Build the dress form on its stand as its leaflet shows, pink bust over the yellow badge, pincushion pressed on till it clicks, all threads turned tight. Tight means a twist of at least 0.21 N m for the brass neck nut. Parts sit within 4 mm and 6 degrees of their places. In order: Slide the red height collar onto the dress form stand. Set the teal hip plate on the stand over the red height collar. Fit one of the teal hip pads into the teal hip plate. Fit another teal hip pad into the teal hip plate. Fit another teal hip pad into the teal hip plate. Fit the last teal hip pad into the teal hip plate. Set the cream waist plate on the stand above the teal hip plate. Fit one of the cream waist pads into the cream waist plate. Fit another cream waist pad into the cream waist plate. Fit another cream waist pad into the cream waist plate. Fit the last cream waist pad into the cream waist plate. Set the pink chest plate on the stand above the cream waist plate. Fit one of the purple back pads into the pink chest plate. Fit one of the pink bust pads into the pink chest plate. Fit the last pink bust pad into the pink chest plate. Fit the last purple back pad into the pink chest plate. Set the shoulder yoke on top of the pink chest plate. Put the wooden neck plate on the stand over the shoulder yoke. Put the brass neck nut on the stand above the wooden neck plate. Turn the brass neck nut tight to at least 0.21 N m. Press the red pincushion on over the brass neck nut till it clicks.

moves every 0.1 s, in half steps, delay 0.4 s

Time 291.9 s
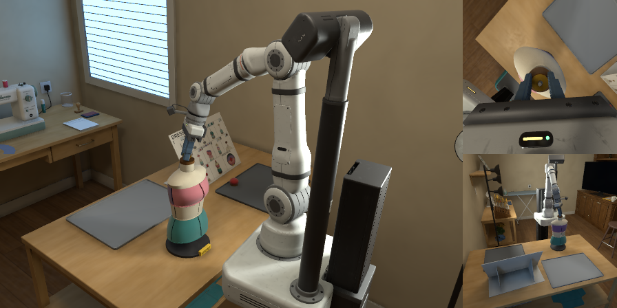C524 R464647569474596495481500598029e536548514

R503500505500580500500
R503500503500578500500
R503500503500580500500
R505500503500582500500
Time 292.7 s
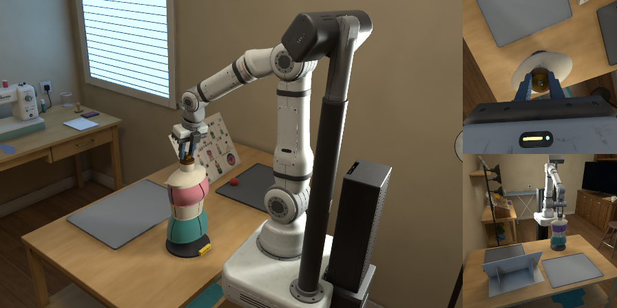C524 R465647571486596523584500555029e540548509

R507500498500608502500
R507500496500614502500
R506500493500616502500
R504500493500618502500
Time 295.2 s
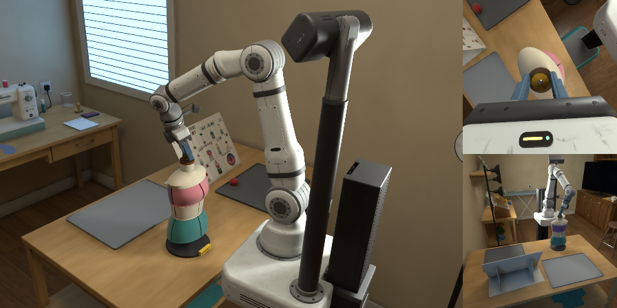C524 R468647571531592522555501417037e521551519

R494498501506392499500
R494498501504404501500
R494498499502416500500
R494500499500430500500
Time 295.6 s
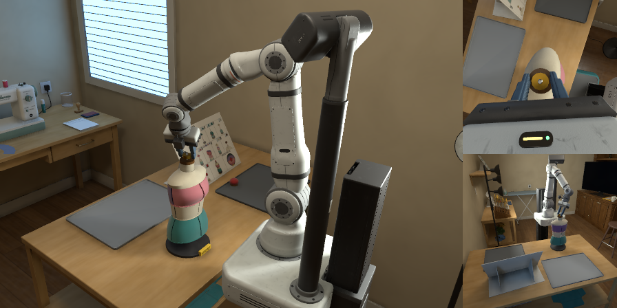C524 R466646572504588547600500493037e536548509

R496500499500438500500
R499500498500446500500
R499500498500450500500
R497498497500452500500
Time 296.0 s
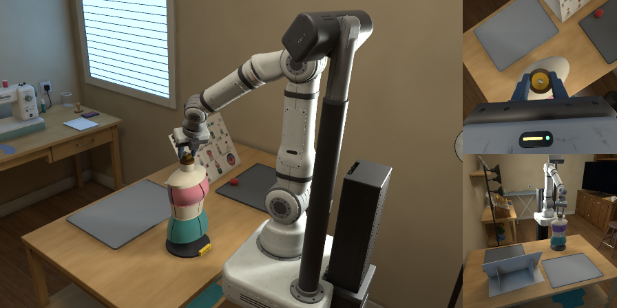C524 R465646571478587543589499546037e545547505

R496498499500454500500
R497500497500452500500
R499500496500448498500
R499500496500440498500
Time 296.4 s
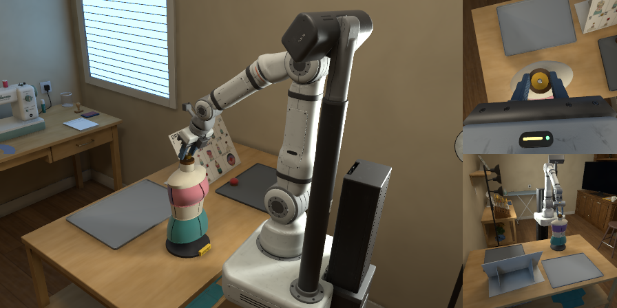C524 R465646571464588532566500575037e548547503

R499500496500434500500
R497500495500420500500
R497500495500408500500
R499500494500394500500
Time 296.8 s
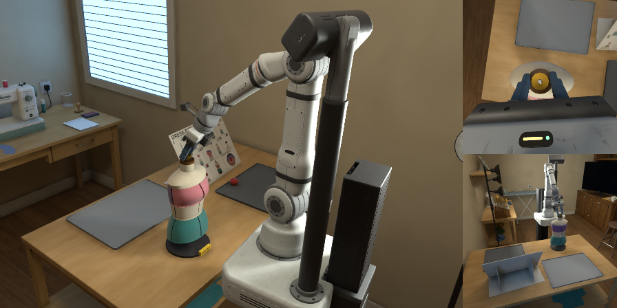C524 R464646570456588518536499593037e547547503

R502502492500386500500
R504500493500382500500
R506500493500382500500
R507500496500382500500
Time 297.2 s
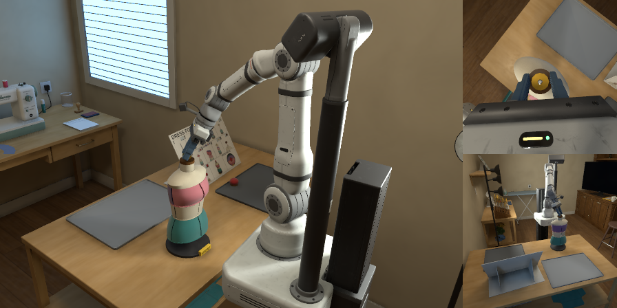C524 R464646569454588491479500598037e541548510

R507502496500382500500
R509502498500382500500
R508500500500384500500
R508498500500394500500
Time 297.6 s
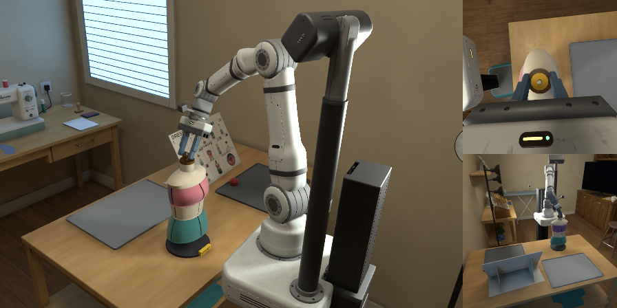C524 R465646568476588460414500552037e530550524

R506500501498410500500
R504500501498444500500
R502500500500478500500
hold
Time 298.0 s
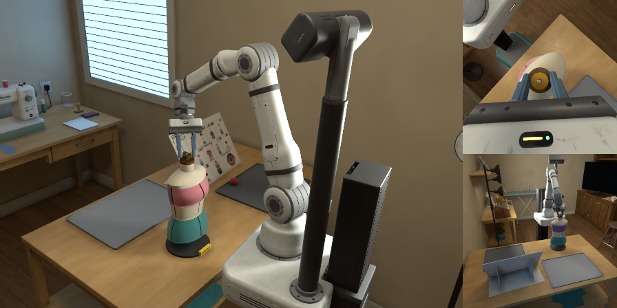C524 R467646568513588455404501473037e519555533

hold
hold
R498500500500522500491
R498500500500546500500
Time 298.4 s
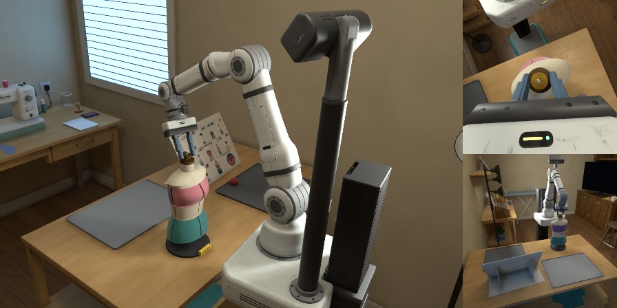C524 R467646568528588462418501442037e513557534

R496500499500578500500
R494500499500602502500
R490500498500614500500
R492500500500618500500
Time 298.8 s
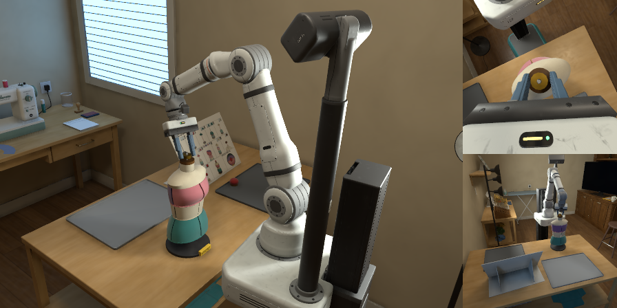C524 R467646568522588458411501455031e515556534

R491500502500618500500
R491500504500618500500
R492498506500618500500
R494498507500616500500
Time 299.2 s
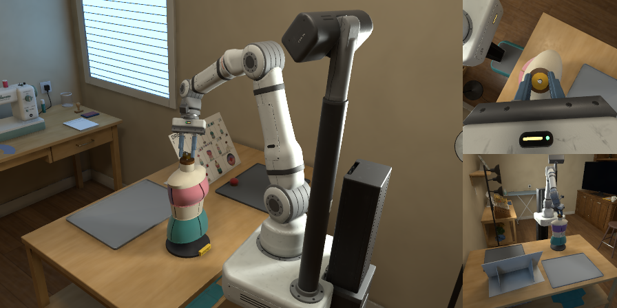C524 R466647568487588455404500528029e525553530

R496498507500612500500
R498498508500608500500
R500498508500596500500
R501498506500582500500
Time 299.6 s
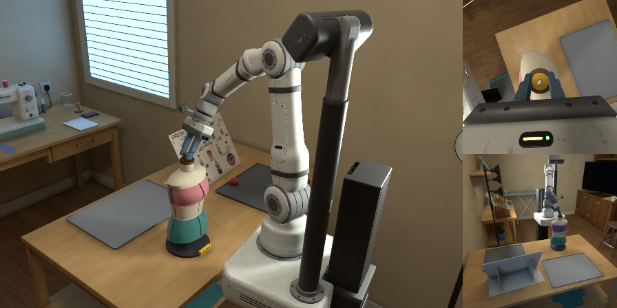C524 R465647568459588476447499585030e534549520

R501498504498568500500
R501498504498558500500
R501498502500552500500
R501498502500548500500
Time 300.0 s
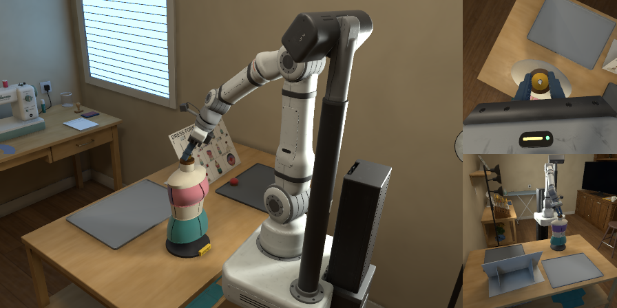C524 R464647570454588512523499597030e545547505

R501498502500546502500
R501498502500546502500
R503498503500548500500
R504498501498550500500
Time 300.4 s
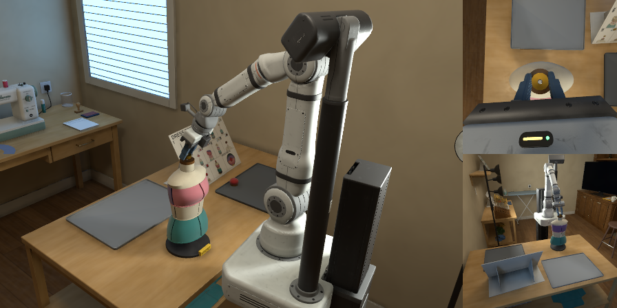C524 R464647571460588527554499584029e547547503

R504500501498558500500
R504500501500566500500
R506500501500580500500
R506500501500592502500
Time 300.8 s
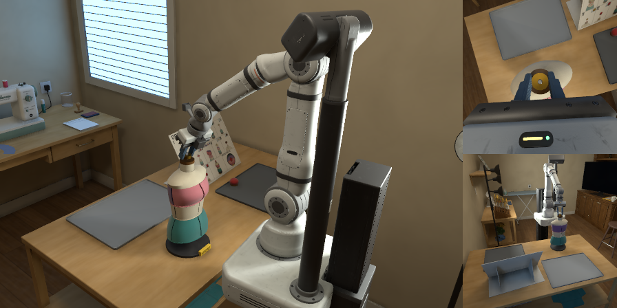C524 R465647571471588539579499562029e548547503

R508500500500606502500
R509500498500614500500
R507502498500618500500
R507502496500618502500
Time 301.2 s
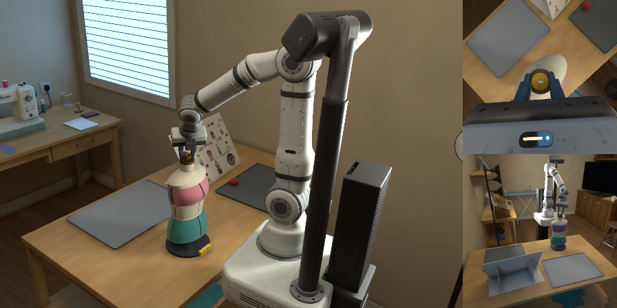C524 R466646572492587548599499517030e542547506

R506502493500618502500
R504502493500618500500
R502502492500618500500
R500502492500616502500
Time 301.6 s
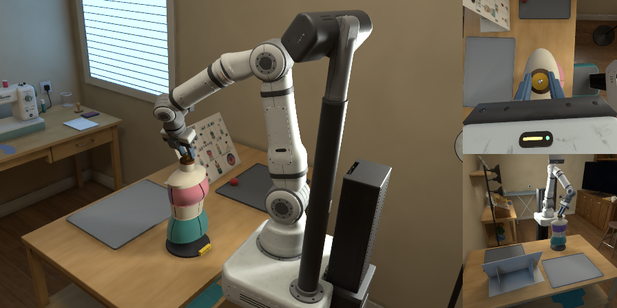C524 R467646571528587540582500442029e527549513

R500502492500608502500
R499502494500592500500
R499502496500556500500
hold
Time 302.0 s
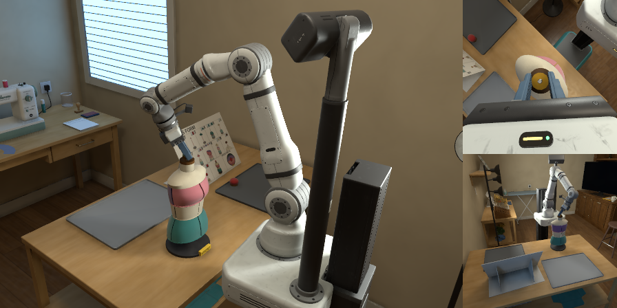C524 R468646570548588502503501400030e512555525

hold
hold
R500502500500478500508
R501502502500454502500
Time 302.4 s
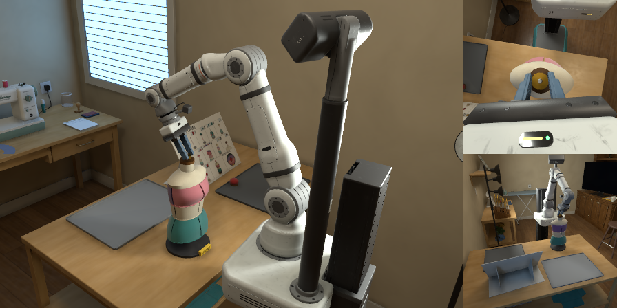C524 R468646569544588482461501408029e510557530

R501502504500422502500
R501500506500398500500
R499498506500384500500
R499498506500382500500
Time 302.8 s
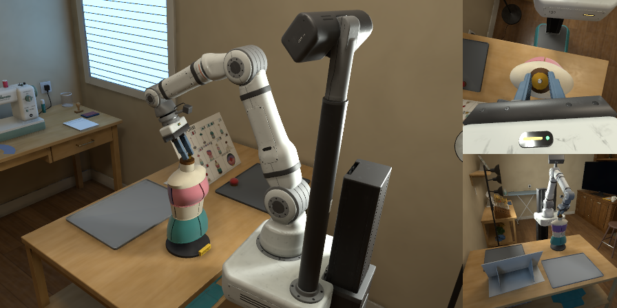C524 R468646569546588486469501405029e510557529

R498500508500382500500
R496500507500382500500
R493498504500382500500
R493498502500384500500
